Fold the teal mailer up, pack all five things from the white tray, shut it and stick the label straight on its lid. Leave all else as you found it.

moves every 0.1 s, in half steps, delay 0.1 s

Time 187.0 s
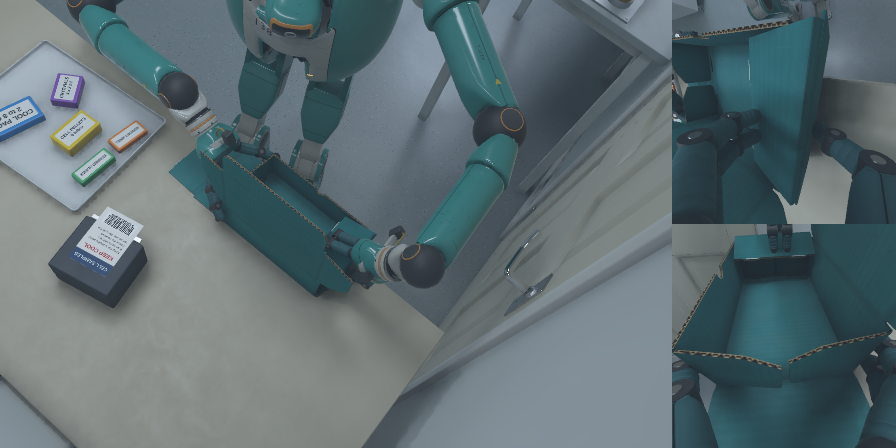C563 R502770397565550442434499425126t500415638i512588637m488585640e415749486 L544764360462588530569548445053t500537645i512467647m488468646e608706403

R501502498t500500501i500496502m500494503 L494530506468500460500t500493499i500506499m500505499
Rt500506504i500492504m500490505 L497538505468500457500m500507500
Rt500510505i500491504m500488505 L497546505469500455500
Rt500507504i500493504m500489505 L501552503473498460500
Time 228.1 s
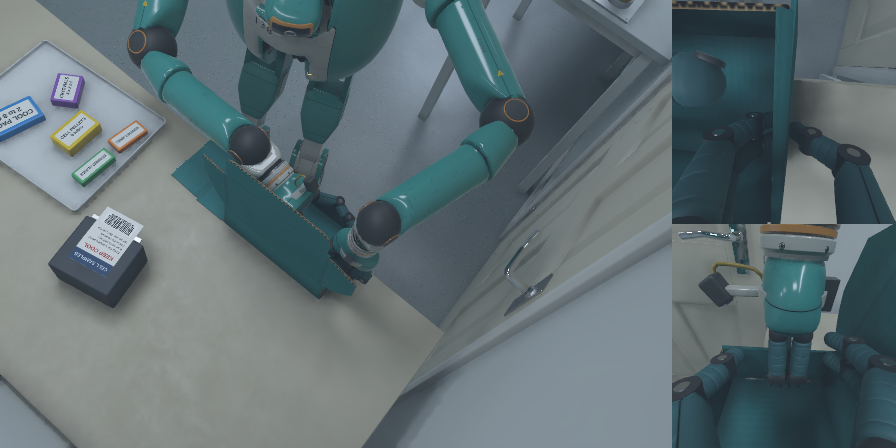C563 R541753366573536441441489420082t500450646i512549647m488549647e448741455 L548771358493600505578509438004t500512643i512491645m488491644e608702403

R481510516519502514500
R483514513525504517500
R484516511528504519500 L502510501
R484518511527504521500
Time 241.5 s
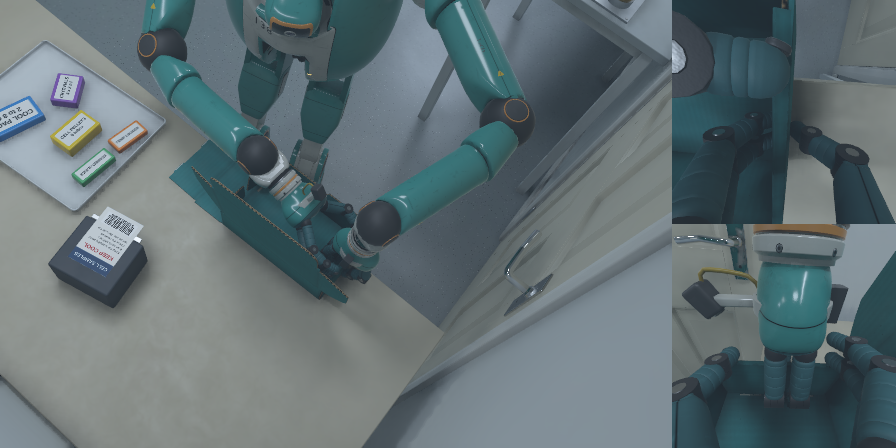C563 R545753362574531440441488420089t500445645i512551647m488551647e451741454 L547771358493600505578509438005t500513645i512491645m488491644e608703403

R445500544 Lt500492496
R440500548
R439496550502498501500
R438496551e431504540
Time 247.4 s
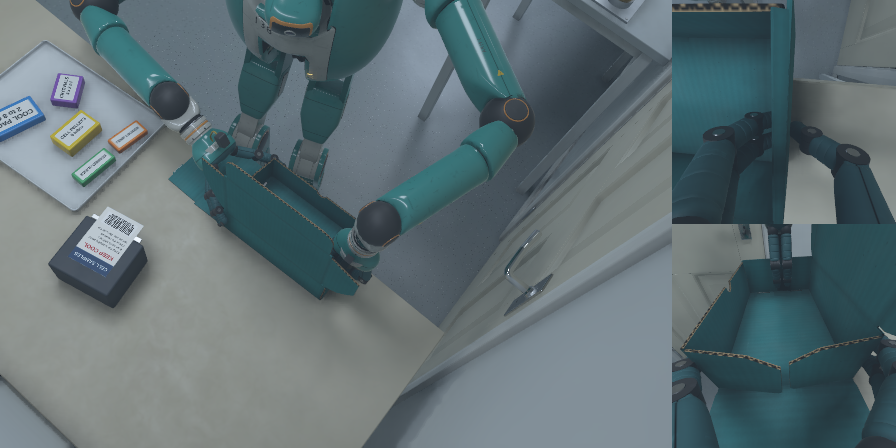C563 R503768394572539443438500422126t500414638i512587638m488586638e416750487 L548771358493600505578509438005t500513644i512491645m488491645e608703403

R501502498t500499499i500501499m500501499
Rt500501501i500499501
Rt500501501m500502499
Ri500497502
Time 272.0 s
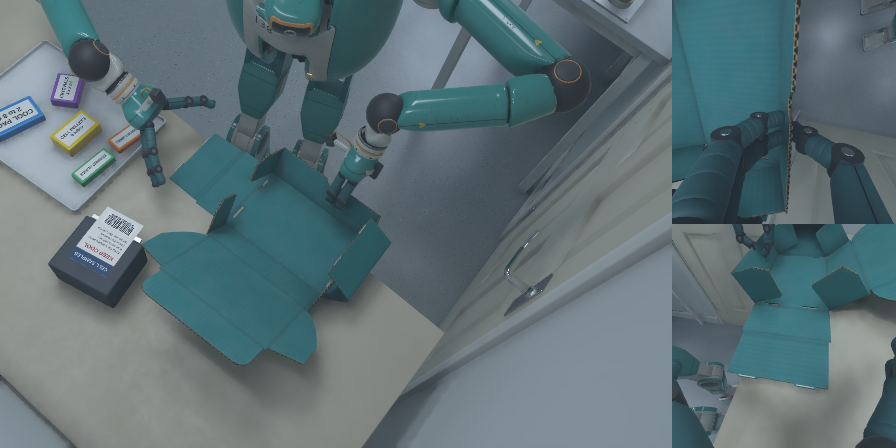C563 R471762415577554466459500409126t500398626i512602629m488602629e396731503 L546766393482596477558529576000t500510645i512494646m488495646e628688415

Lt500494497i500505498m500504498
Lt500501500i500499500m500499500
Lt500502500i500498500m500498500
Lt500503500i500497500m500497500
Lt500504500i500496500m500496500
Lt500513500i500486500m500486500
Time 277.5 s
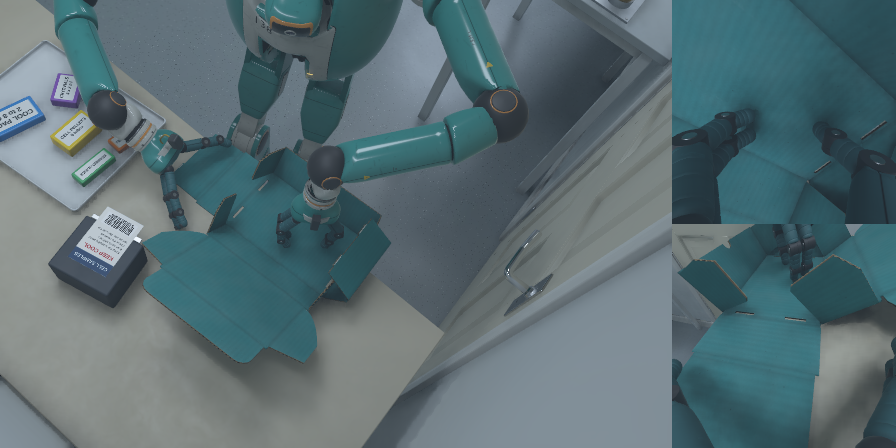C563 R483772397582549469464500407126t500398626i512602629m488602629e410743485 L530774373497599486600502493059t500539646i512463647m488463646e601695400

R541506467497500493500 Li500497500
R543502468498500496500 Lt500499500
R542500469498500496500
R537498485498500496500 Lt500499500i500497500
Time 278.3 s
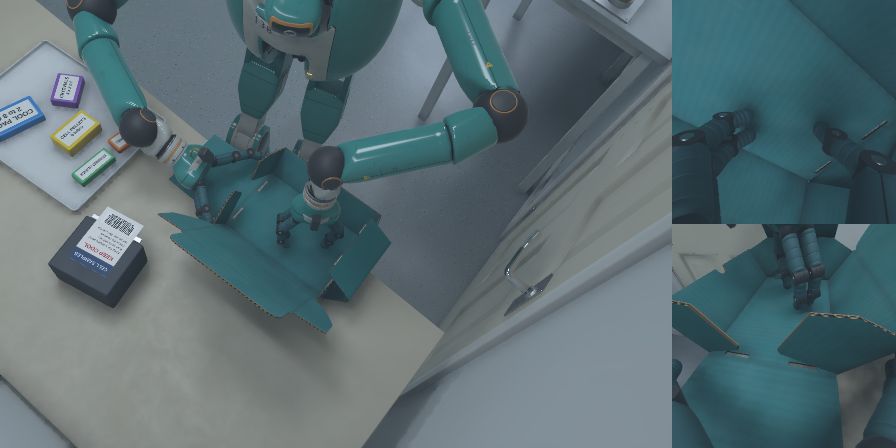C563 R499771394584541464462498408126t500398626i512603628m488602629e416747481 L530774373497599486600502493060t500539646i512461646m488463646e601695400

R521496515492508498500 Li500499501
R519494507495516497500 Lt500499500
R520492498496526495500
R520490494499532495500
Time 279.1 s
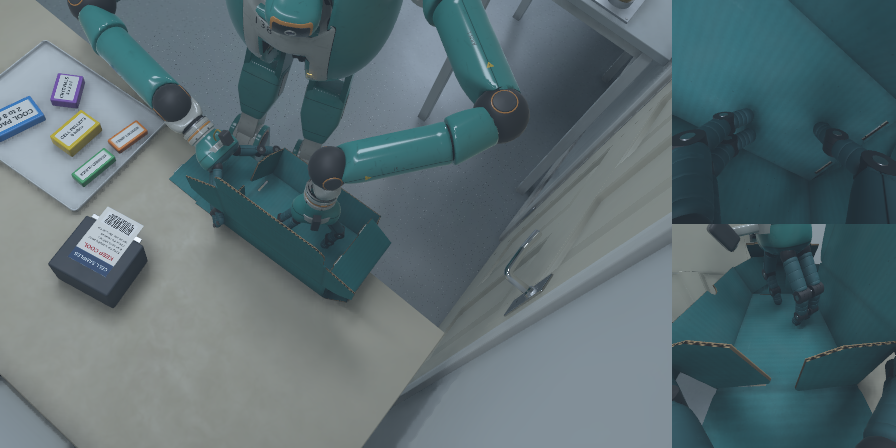C563 R505768395574536443441495419126t500397625i512603628m488603629e415749487 L530774373496599486600503493060t500539645i512462647m488463646e601695401

Rt500501501
Rm500497502
R499500497m500488507
R498500496501502498500t500506504i500496503m500496502 Li500501500
R496500495t500512509i500490508m500494505
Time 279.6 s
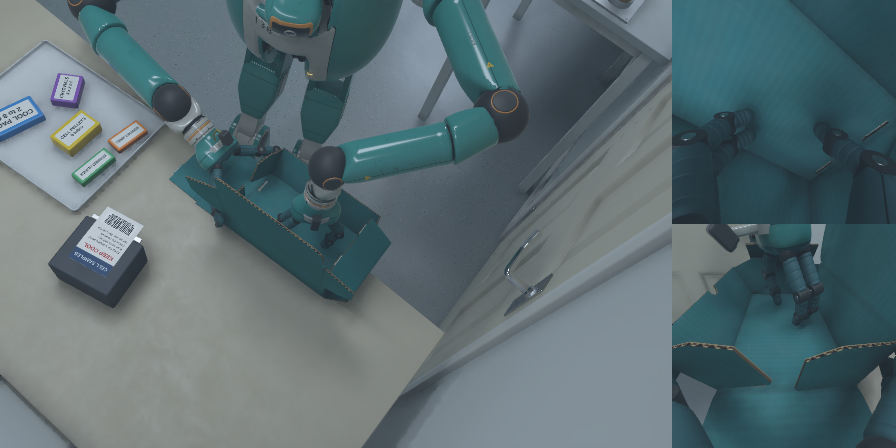C563 R505768395574535443441495420126t500398626i512602629m488595634e415749487 L530774373496599486600503493060t500539645i512462647m488463646e601695401

R495500497501502498500t500519512i500485511m500492506
R493500496501504498500i500486510m500490507 Lt500498501
R496502495502504497500t500515509i500485509m500488507 Li500501500
R496504495t500515509i500483508m500486506
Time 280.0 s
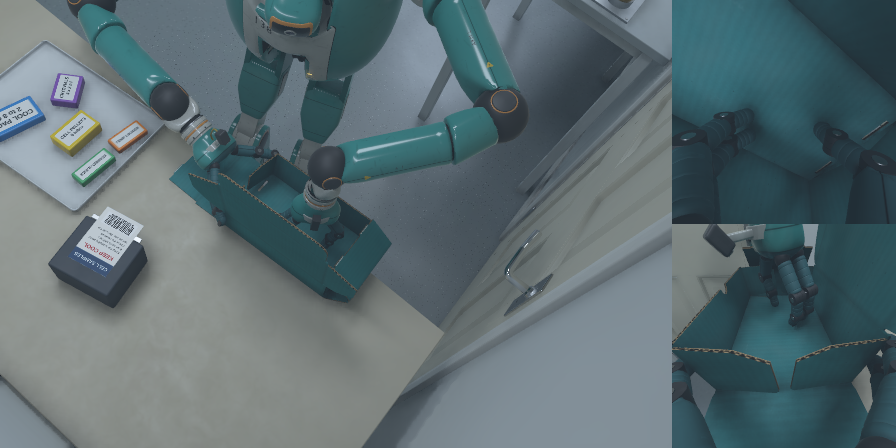C563 R503767395574534442439497421126t500412635i512592636m488588639e414750488 L530774373497599486600502493060t500539646i512462647m488463646e601695401

R496504495501502498500t500514508i500484506m500485505
Rt500512507i500489505m500486505
R499504495t500506504i500498501m500492503
Rt500502502i500502499m500495502
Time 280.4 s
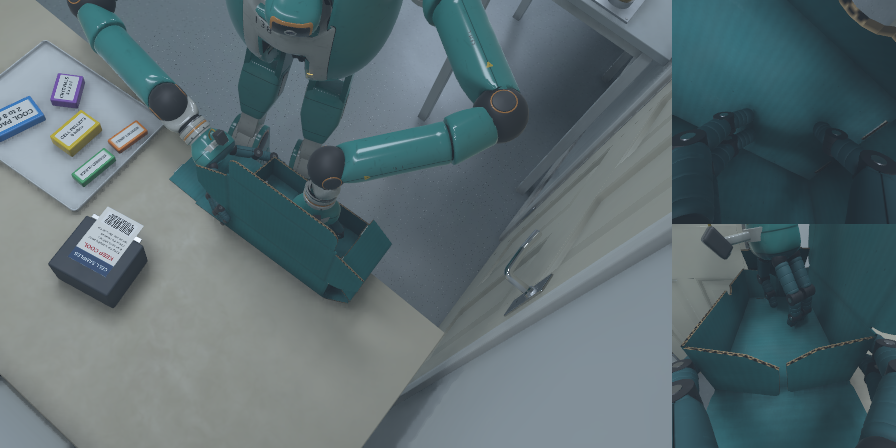C563 R503767395574534442439498421126t500414638i512584640m488581641e414749488 L530774373497599486600502493060t500539646i512462647m488463646e601695400

Rt500500501i500503498m500498501
Rm500499500
Rt500501501i500501500m500499500 Li500502499
R499502497t500502500i500499501m500499500
R499500497t500500499i500499500m500501499 Lt500498500
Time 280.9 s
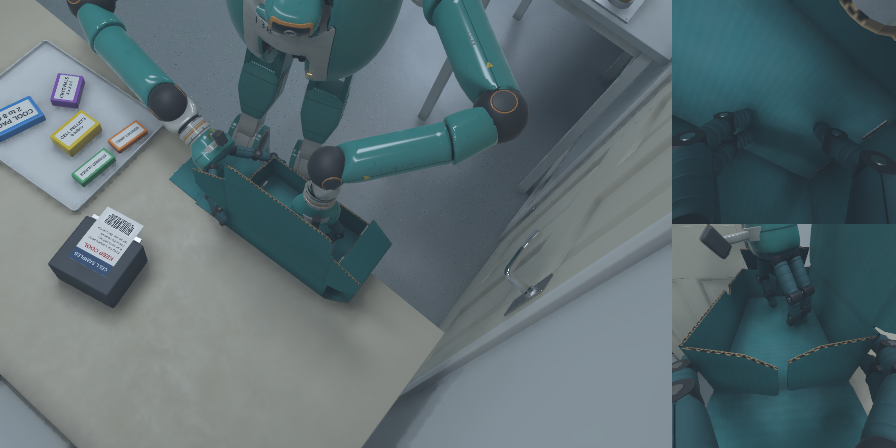C563 R503767395574534442439498421126t500411637i512587638m488583640e414749488 L530774373497599486600502493059t500539646i512462646m488463646e601695400

Rt500499498i500501499m500502498
Li500499501
Rt500499499
hold
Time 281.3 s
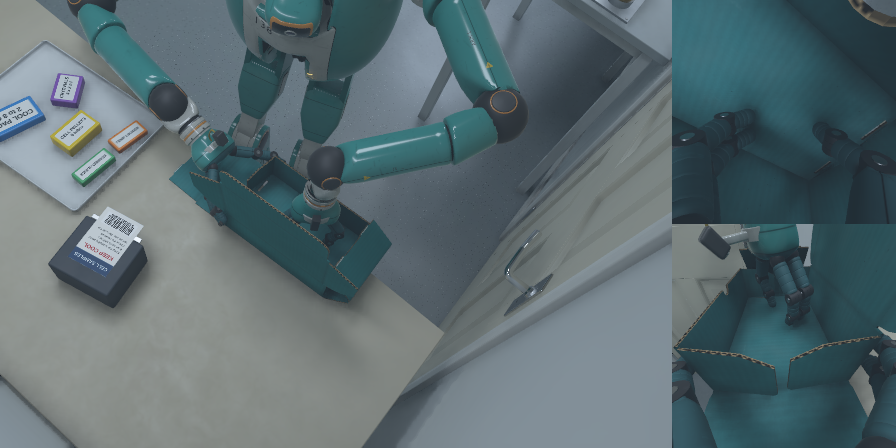C563 R503767394574534441438498421126t500409634i512589637m488585638e414750488 L531774373497599486600502493058t500538645i512463646m488463646e601695400

Lt500499501
R500502500t500501501 Li500498501
R500504500i500498501
Rt500502502i500497501
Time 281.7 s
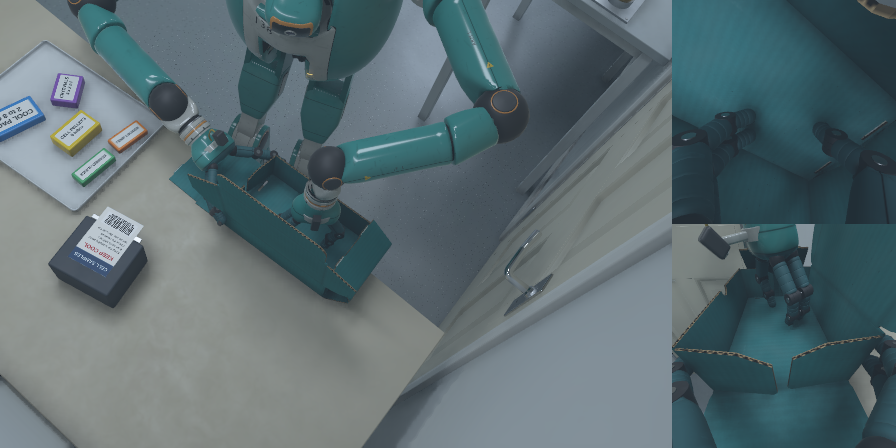C563 R503767395574534441438498421126t500408633i512589636m488585638e414750488 L531774373497599486600502493058t500539645i512464646m488463646e601695400

Rm500500501 Li500497501
Rt500503502
Ri500497502 Lt500499501
Rt500501501i500501500m500503498 Li500496501
Rt500503502i500498501m500501499
Rt500506504i500495503m500498501
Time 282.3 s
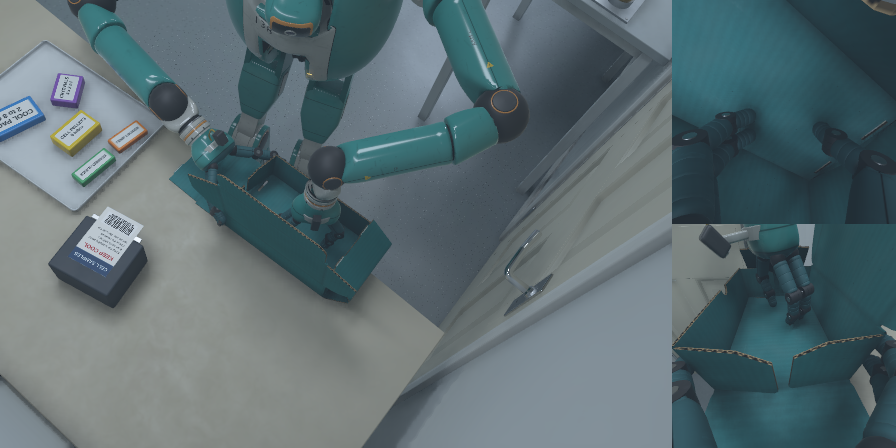C563 R503767395574534442438498421126t500408634i512590636m488587638e414750488 L531774373497599486600502493058t500538646i512464647m488463646e601695400

Rt500506503
Rt500505503 Li500495500
hold
Rt500502502
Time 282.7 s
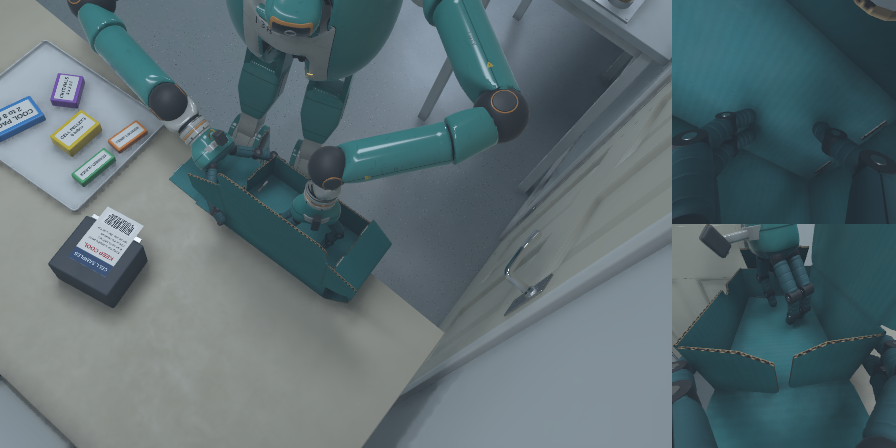C563 R503767395574534442438498421126t500410635i512589636m488586638e414750488 L531774373497599486600502493059t500538646i512463647m488463646e601695400

Rm500500501
Rt500502501i500497502m500501500
Rt500501501i500498502 Lt500499500i500499500
R501504498i500499501m500501499 Lt500491499i500506500m500506500
R503504499t500499500m500502499 L502512501t500482496i500513498m500513498
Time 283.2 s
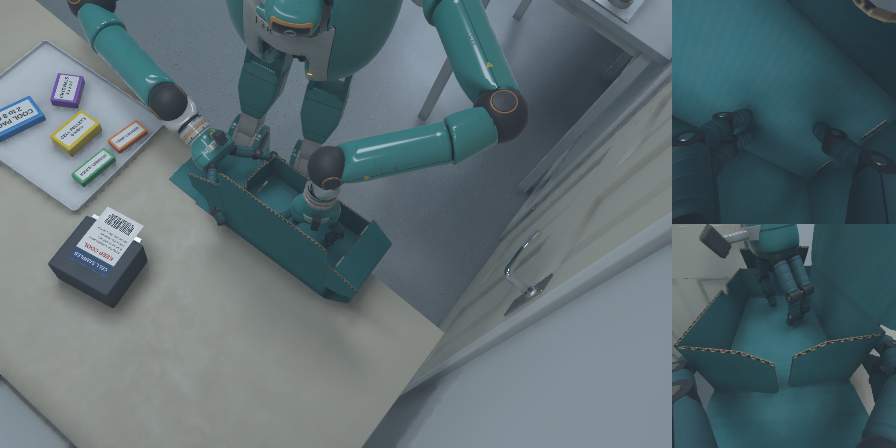C563 R503767395574534441438498421126t500409635i512590636m488586639e414750488 L531774373497599486600502493060t500538645i512461646m488463646e601695400

L502496501t500474493i500520496m500519496
Ri500498501 L501468503t500477494i500519497m500516497
L502424501t500509503i500498502m500495502
Rm500501499 L502406504t500519505i500489503m500487503
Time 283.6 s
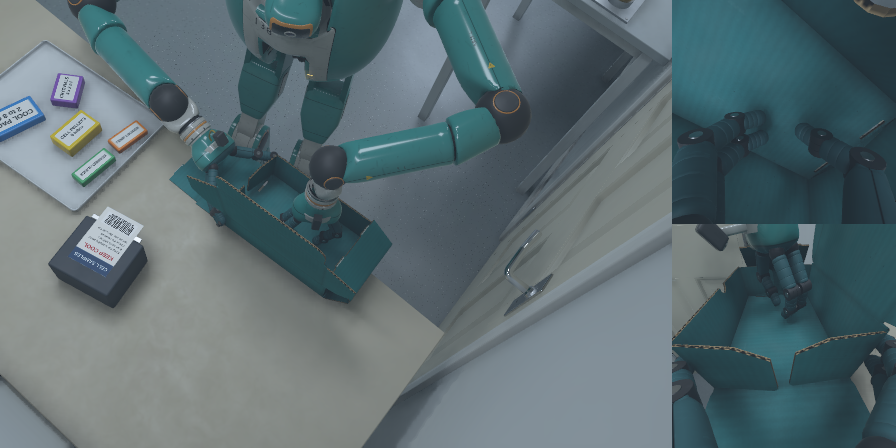C563 R503768395574534442438498421126t500407634i512591636m488588638e414750488 L531769373496599487600503493019t500515640i512478643m488480643e603691401

L501442503t500519505e504464505
Ri500499501 L499486502e497486501
Lm500497500
hold
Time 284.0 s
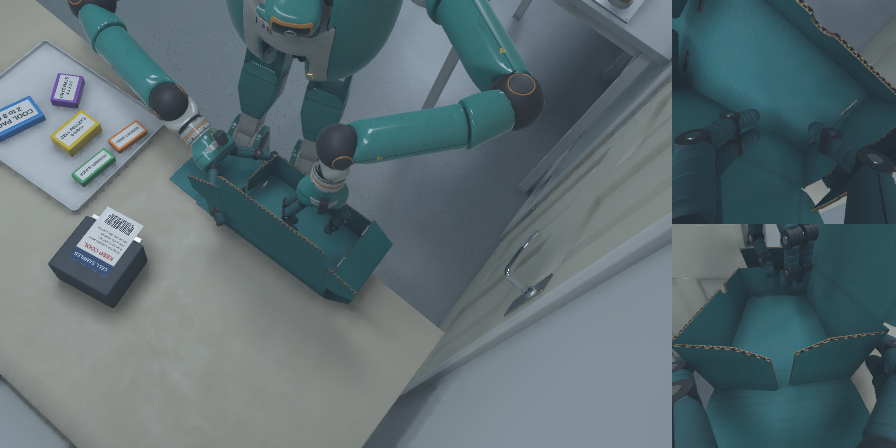C563 R503768395574534441438498421126t500407634i512591636m488589637e414750488 L531758373496599487600503493051t500535645i512467646m488467647e604687402

hold
L502462501
L504426500500502500500
R499502502 L514424492504512505500
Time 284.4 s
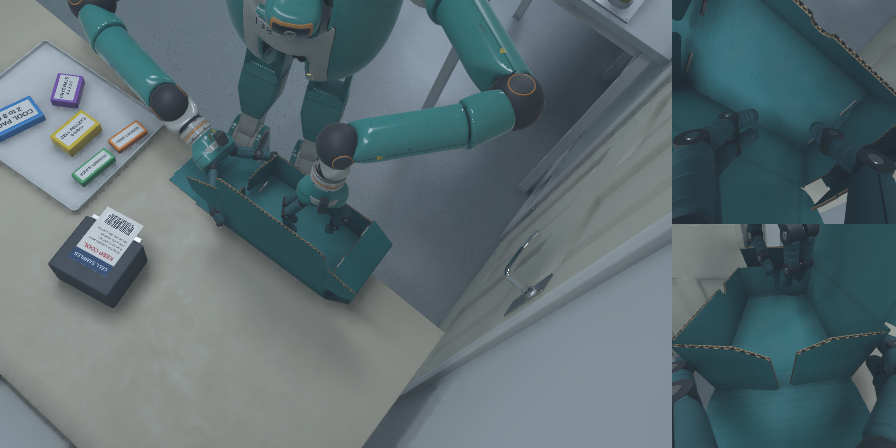C563 R503768395574534441438498421126t500407634i512592635m488589637e414750488 L531752373496599487600504493052t500535646i512466646m488466647e605683403

L529444483511524509500
L547466470515538514500
L559486461517546518500
L563496459521550520500
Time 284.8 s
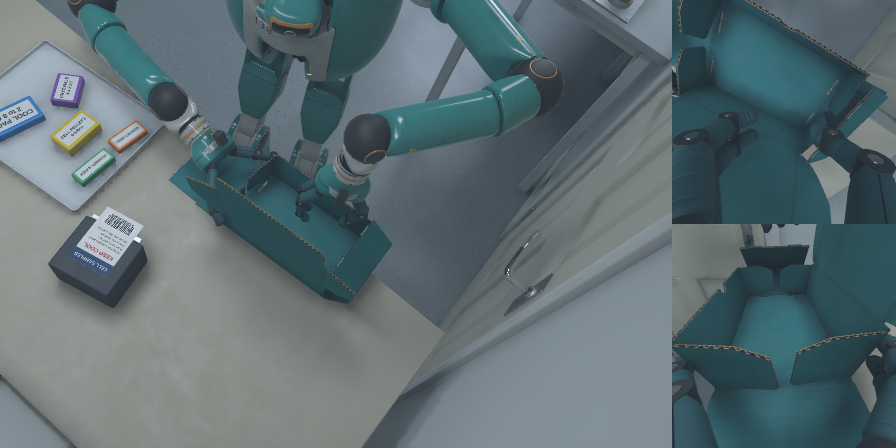C563 R503768395574534441438498421126t500407634i512592635m488589637e414750488 L539741369486599497595513473052t500535646i512466646m488466647e614682407

L561498458520550521500
L560518452521538527500
L559540449524526533500e494542491
L546560460522514532500e486550489
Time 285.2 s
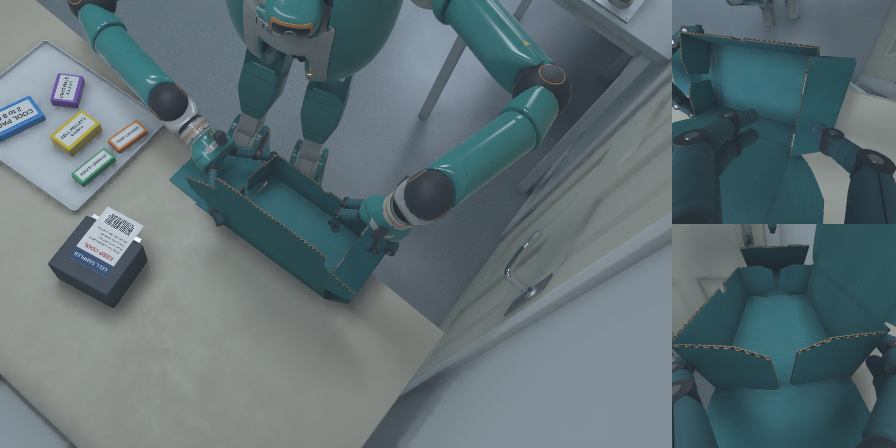C563 R503768395574534441438498421126t500407634i512592635m488589637e414750488 L552743360469593520578537449052t500535646i512466646m488466647e615689406

L527566474518504528500e483556490
L511558490514500523500e484550492
L498550499513500517500e483542497
L489534507509500512500
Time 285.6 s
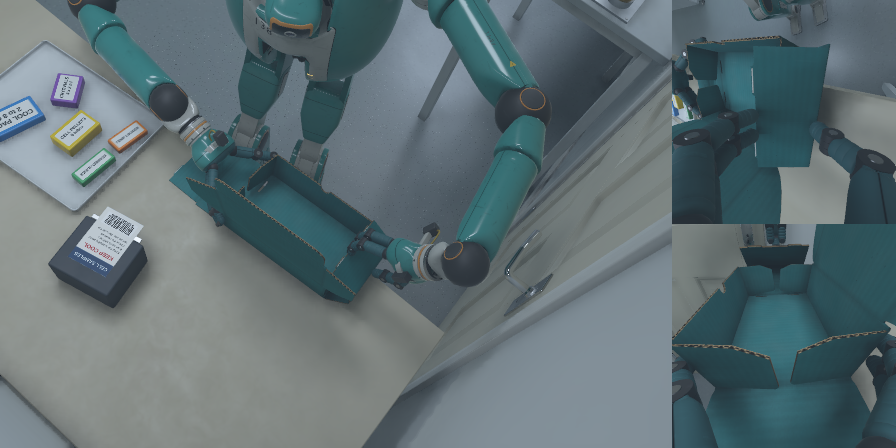C563 R503768395574534441438498421126t500407634i512592635m488589637e414750488 L556755356452581534566559453052t500535646i512466646m488466647e611700404

L479526515506500509500
Ri500495503 L470520522
Rt500505504i500492505m500498502 L464518528
Rt500508505i500489506m500496502 L462514528t500495501
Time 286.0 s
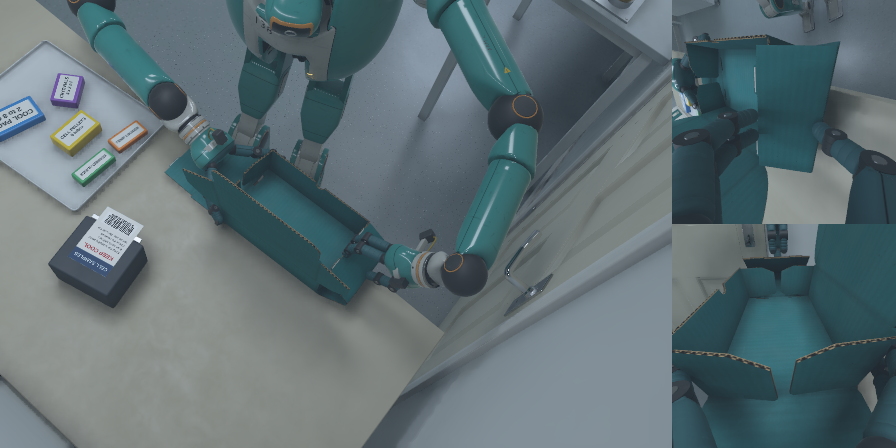C563 R502768396574534442439498421126t500405632i512594633m488590636e413749489 L554758357449578535564562455058t500541645i512466646m488466647e612702405

Rm500495503 L462514528505502503500t500491501
Ri500491505 L466514526503502502500t500487500
Ri500494504 L466514526503502502500t500482500
L468514522t500477500
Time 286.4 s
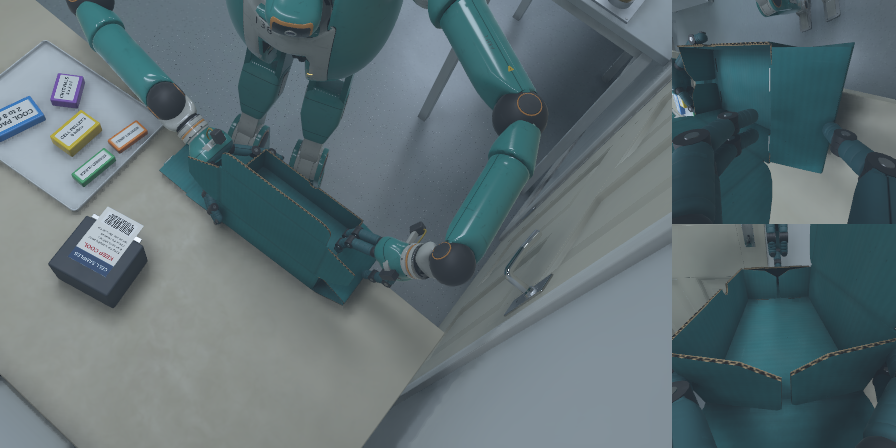C563 R502768396574534442439498421126t500406632i512592635m488589637e413749489 L551758359452581532566558453068t500551645i512466646m488466647e614700406

Lt500473499
L474512519t500469498
Lt500467498
L474512519t500464497
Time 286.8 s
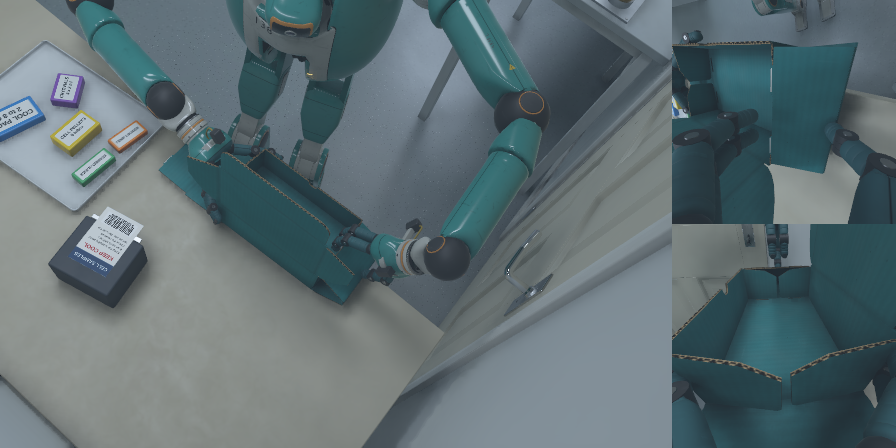C563 R501768396574534442439498421126t500406632i512592634m488589637e413749489 L551758360453582532567557453068t500551645i512466646m488466647e614700406

Lt500462496
Lt500461494
Lt500461493
hold
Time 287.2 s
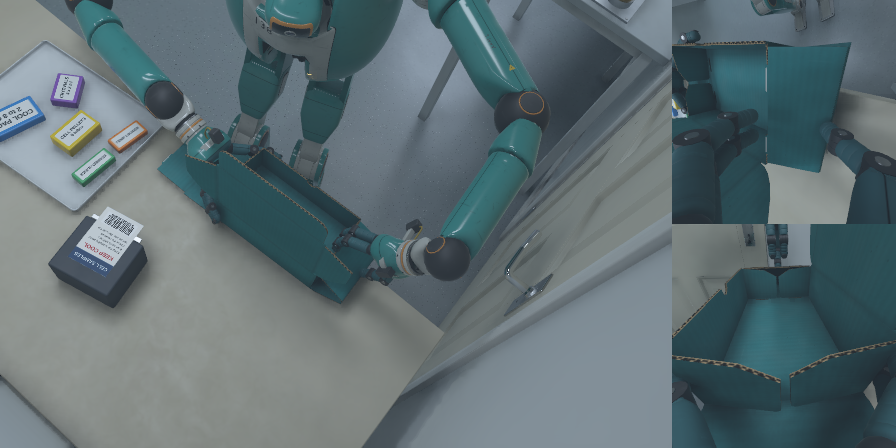C563 R501768396574534442439498421126t500404631i512593634m488589637e412749490 L551759359453582531567557453062t500545646i512466646m488466647e614700406

Lt500463492
Lt500463491
Lt500463491
Lt500463491
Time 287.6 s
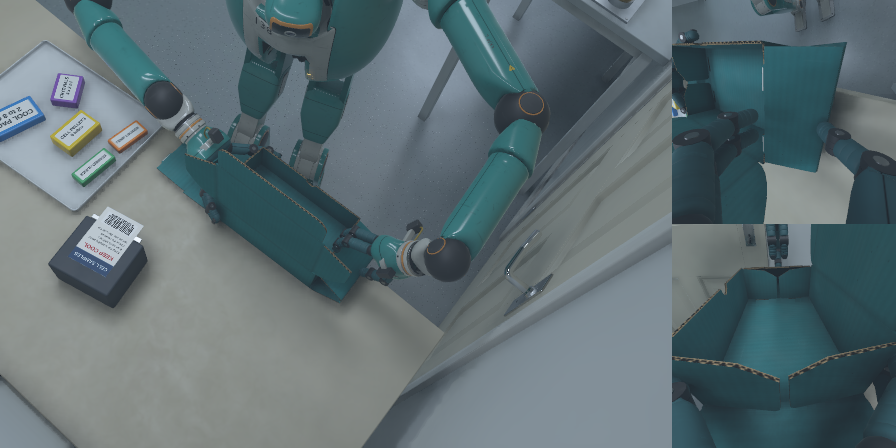C563 R501768396574534442439498421126t500403630i512593634m488589637e412749490 L551759359453582532567557453059t500542646i512466646m488466647e614701406

Lt500464491
Lt500464490
Lt500464490
Lt500464490
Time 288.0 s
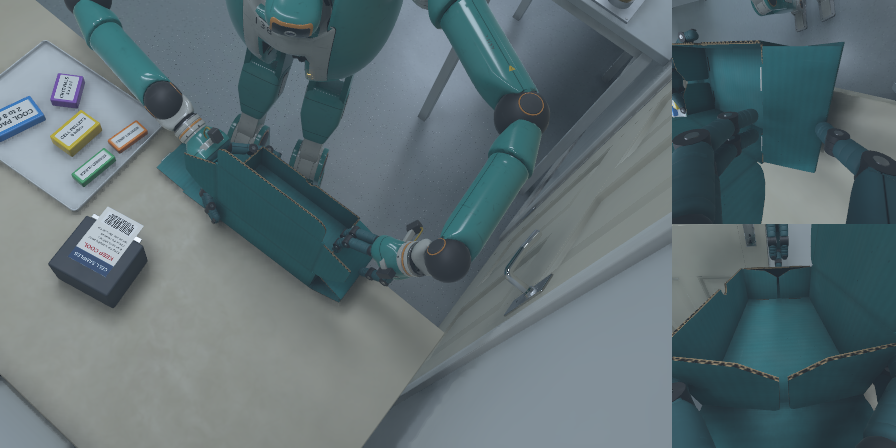C563 R500768397574534442439498421126t500403630i512593634m488589637e412749490 L551759359453582532567557453058t500541645i512466646m488466647e614701406

hold
hold
hold
hold
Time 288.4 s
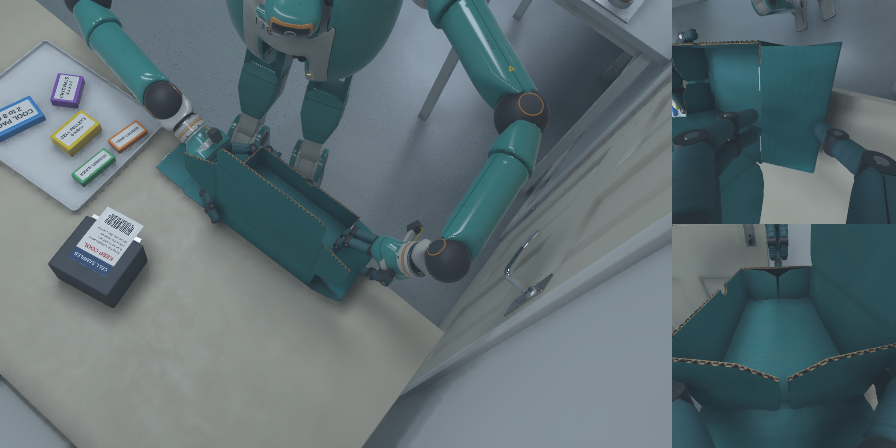C563 R500768397574534442439498421126t500402629i512593634m488589636e412749490 L551760359453582532567557453057t500540645i512466646m488466647e614701406

L471500520t500472494i500492500m500492500
L473498517t500481497i500484500m500483500
L477498514510502511500t500493502i500476500m500476500
L480496514t500498503i500477500m500477500
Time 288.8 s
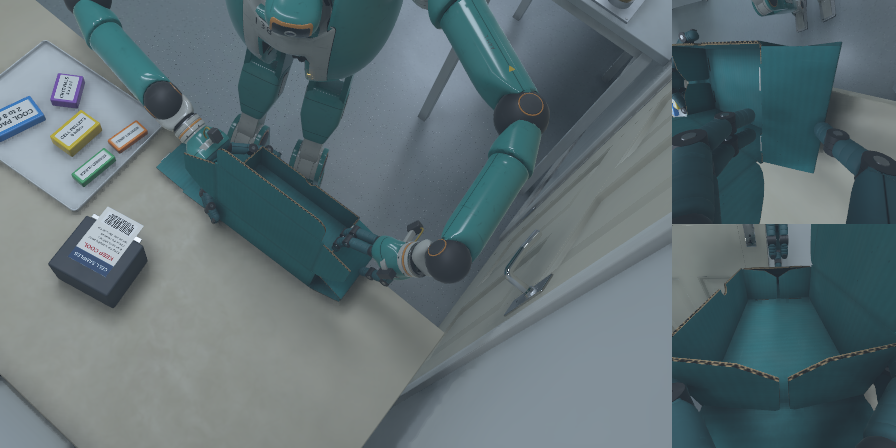C563 R501768396574534442439498421126t500402630i512593634m488589636e412749490 L551759359452581533567558453069t500542645i512456647m488456647e614701406

L485500509508502510500t500499503i500483500m500484500
L491504506t500499503
L495506504t500502502
L498506503t500505502
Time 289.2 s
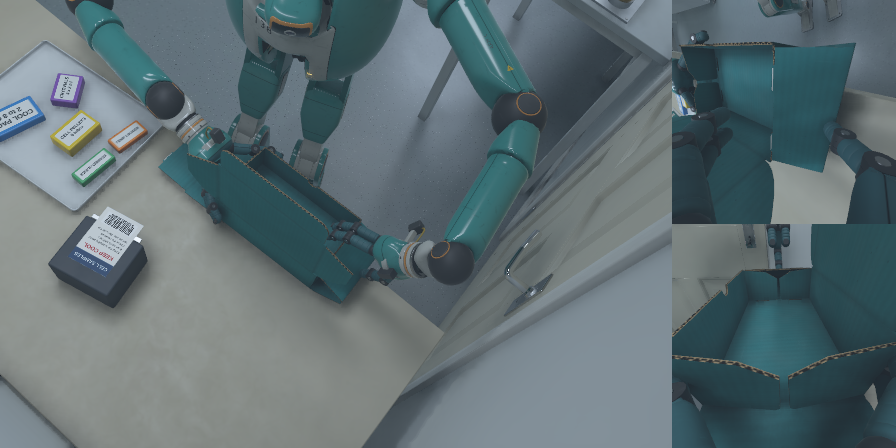C563 R502768396574534442439498421126t500403630i512593634m488589636e413749489 L551757359450579534565561454099t500553648i512436647m488437647e613701405

L499504502506502506500t500507500
L502500501t500507500
L503498499505500503500t500504499
Rt500507505m500495503 L504498498505500503500t500502499
